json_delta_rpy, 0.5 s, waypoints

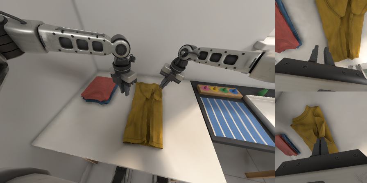R 541 -59 86, 1 34 -94, -21 -92 -34, 3. L 423 128 122, -3 1 -100, -49 -87 0, 20. Base. Camera 121 14 437, 70 12 -70, 17 -99 0

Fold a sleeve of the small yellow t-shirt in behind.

{"right": {"position": {"x": 1.5, "y": 6.4, "z": 1.7}, "rotation": {"roll": -2.9, "pitch": 0.2, "yaw": 0.0}, "grip": 0.06}, "left": {"position": {"x": -25.7, "y": 10.9, "z": 0.1}, "rotation": {"roll": 0.5, "pitch": 0.9, "yaw": -0.1}}, "base": {"forward": 0.2, "left": 0.0, "turn_left": 0.0}}
